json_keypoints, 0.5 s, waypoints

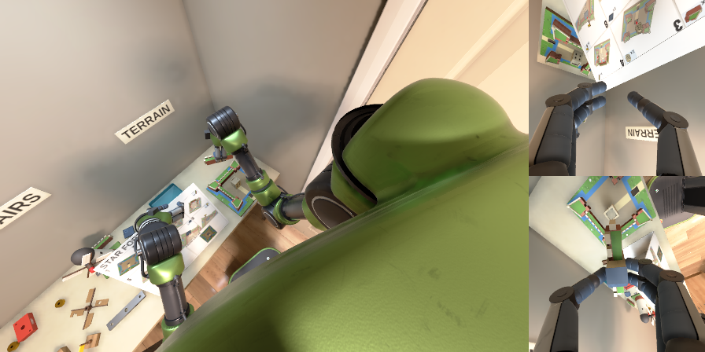R 537 -164 1160, 6 20 -98, -95 30 0, 19, tips 0 -18 144, 12 18 146, -12 18 146. L 458 85 1138, 56 -36 -75, 62 78 9, 29, tips 0 24 145, 12 -23 146, -12 -23 147. Base. Camera 86 -43 1745, 38 -30 -87, -62 -78 0
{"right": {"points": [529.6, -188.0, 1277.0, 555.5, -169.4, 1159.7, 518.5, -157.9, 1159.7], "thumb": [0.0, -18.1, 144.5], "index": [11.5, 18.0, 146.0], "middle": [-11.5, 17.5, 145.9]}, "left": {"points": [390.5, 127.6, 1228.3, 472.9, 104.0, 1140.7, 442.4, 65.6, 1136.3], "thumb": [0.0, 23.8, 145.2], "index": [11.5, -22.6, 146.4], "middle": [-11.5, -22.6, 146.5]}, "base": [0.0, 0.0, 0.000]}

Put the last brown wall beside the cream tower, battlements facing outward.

{"right": {"points": [528.3, -187.8, 1277.7, 547.3, -167.0, 1160.4, 524.3, -159.9, 1160.4], "thumb": [0.0, -6.4, 140.0], "index": [11.5, 8.3, 143.0], "middle": [-11.5, 6.7, 142.0]}, "left": {"points": [389.5, 127.9, 1228.7, 471.8, 104.2, 1141.1, 441.5, 65.9, 1136.7], "thumb": [0.0, 23.9, 145.2], "index": [11.5, -22.7, 146.4], "middle": [-11.5, -22.7, 146.5]}, "base": [42.2, 137.8, 0.138]}
